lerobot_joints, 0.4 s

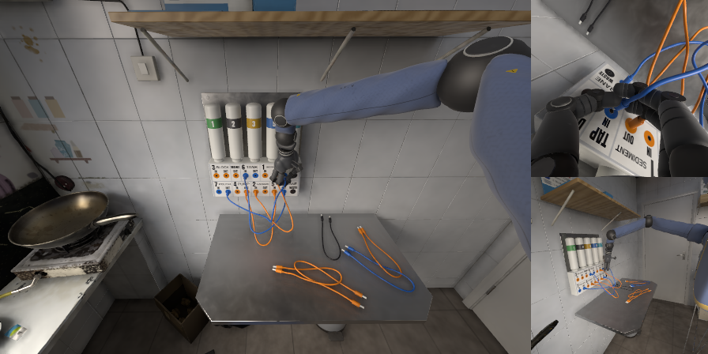R joints 114 13 -116 88 -67 4 33, 918 11 291, 34 -5 -94, -62 74 -27, 0, tips 0 -8 155, 15 0 156, -15 18 161. Torso joints 712. Base. Head 7 31. Camera 145 8 771, 85 11 -51, 13 -99 0
{"j1.pos": 113.8, "j2.pos": 12.6, "j3.pos": -116.5, "j4.pos": 87.6, "j5.pos": -67.5, "j6.pos": 3.7, "j7.pos": 32.9, "grip.pos": 0, "thumb_x.pos": 0.0, "thumb_y.pos": -8.4, "thumb_z.pos": 155.0, "index_x.pos": 15.2, "index_y.pos": 0.3, "index_z.pos": 156.5, "middle_x.pos": -15.2, "middle_y.pos": 18.4, "middle_z.pos": 161.3, "t1.pos": 711.8, "forward.pos": 0.0, "left.pos": 0.0, "turn_left.pos": 0.0, "pan.pos": 7.5, "tilt.pos": 30.8}

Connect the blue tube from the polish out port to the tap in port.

{"j1.pos": 113.4, "j2.pos": 12.0, "j3.pos": -116.6, "j4.pos": 85.7, "j5.pos": -67.8, "j6.pos": 4.1, "j7.pos": 33.2, "grip.pos": 0, "thumb_x.pos": 0.0, "thumb_y.pos": 4.6, "thumb_z.pos": 145.8, "index_x.pos": 15.2, "index_y.pos": -9.3, "index_z.pos": 149.7, "middle_x.pos": -15.2, "middle_y.pos": -4.6, "middle_z.pos": 149.5, "t1.pos": 711.6, "forward.pos": -0.1, "left.pos": -0.1, "turn_left.pos": 0.0, "pan.pos": 7.4, "tilt.pos": 30.8}
